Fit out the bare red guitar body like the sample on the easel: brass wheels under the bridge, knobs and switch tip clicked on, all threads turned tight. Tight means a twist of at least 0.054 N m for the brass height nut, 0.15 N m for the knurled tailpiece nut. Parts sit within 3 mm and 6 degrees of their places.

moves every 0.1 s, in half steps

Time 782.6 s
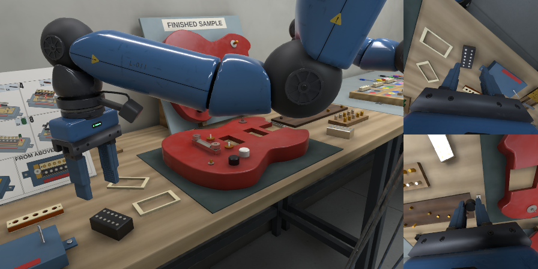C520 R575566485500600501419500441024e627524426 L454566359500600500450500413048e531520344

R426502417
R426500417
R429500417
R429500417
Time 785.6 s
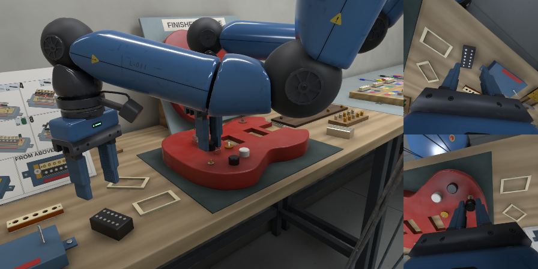C520 R502567401499600500419500441024e582508409 L454566359500600500450500413048e531520344

R502532499
R500524500
R500518500
R500514500
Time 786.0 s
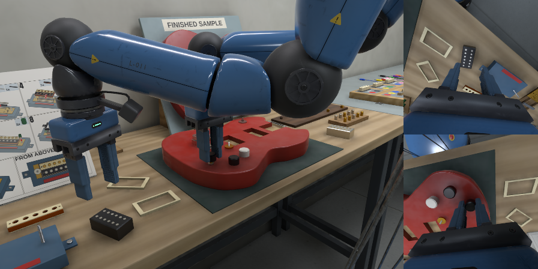C520 R503573401500600500419500441024e582508409 L454566359500600500450500413048e531520344

R500510500
hold
hold
R500506500
R500510500
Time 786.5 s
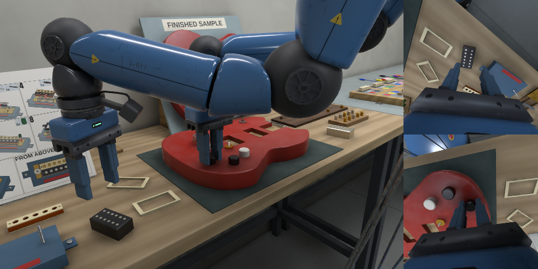C520 R502575401500600500419500441024e582507409 L454566359500600500450500413048e531520344

hold
hold
R502512499
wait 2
R502514499
R502516499
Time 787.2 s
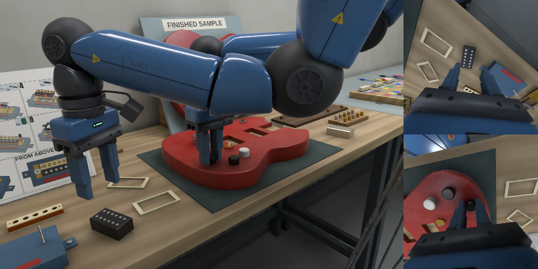C520 R502575401499600500419499441024e582507409 L455566359500600500450500413048e531520344

hold
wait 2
R500510500
R500506500
R500500500
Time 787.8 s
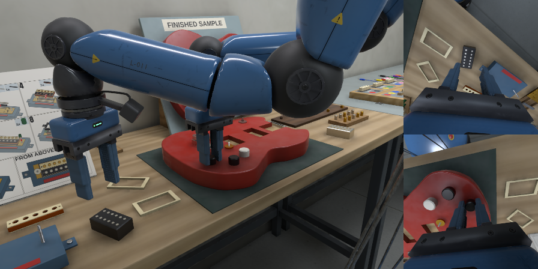C520 R503575401500600500419500441024e582507409 L454566359500600500450500413048e531520343

R500498500
hold
R500496500
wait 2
R500496500500500500510
R500496500500500500509
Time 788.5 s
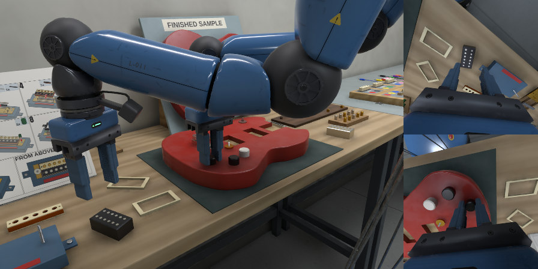C520 R503575401499600500419500441024e582508409 L454566359500600500450500413048e531520344

hold
hold
hold
R502502499
